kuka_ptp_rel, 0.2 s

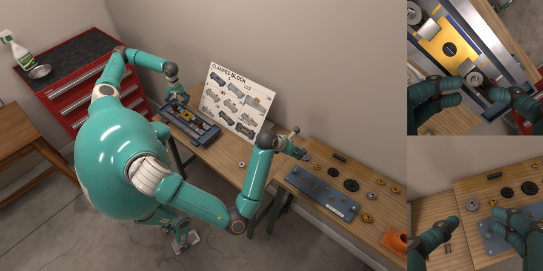R joints 38 52 4 111 41 -92 117, 563 -391 230, 69 -6 -72, -9 -100 0, 41, tips 0 -30 145, 12 29 146, -12 29 147. L joints 73 76 -62 126 90 -87 32, 362 243 129, -4 1 -100, -83 56 3, 30, tips 0 24 129, 12 -23 130, -12 -23 131. Torso joints 475. Base. Camera 5 -710 1066, 28 56 -78, 82 -56 -11

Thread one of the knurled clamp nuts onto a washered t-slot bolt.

R: GRIP(42.0)
L: PTP_REL {A1 0.86, A2 0.43, A3 0.80, A4 0.08, A5 1.38, A6 -0.90, A7 -0.07}
L: GRIP(30.4)
